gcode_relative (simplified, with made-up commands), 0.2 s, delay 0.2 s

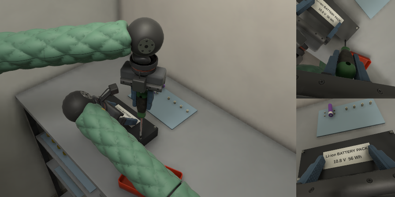R 828 -82 56, 61 -44 -65, -59 -81 0, 100. L 745 -161 193, 0 1 -100, -13 -99 -1, 31. Base. Camera 208 -237 698, 74 8 -67, 14 -99 4

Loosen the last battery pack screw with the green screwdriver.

T2 G91 G1 X-1.4 Y1.9 Z0.0 A-0.3 B-0.2 C23.9 S0.2
